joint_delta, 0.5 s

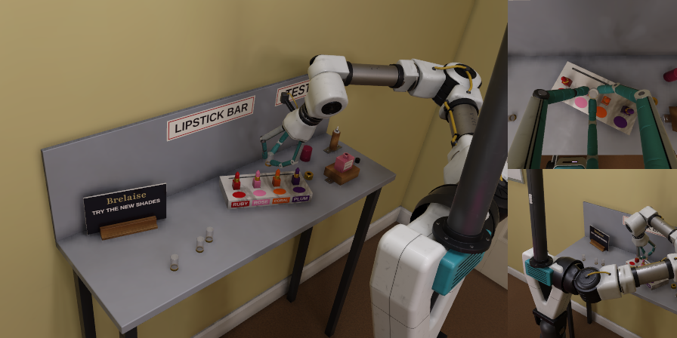R joints 116 55 -98 116 -103 79 5, 582 -177 137, 50 -1 -86, -45 -85 -26, 16, tips 0 -12 199, 13 8 199, -13 8 199. Torso joints 278. Base. Camera -152 680 858, 56 -61 -56, -68 -73 11

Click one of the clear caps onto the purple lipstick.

R512623482540510531472485t500509497i489492496m510494497 B500500500
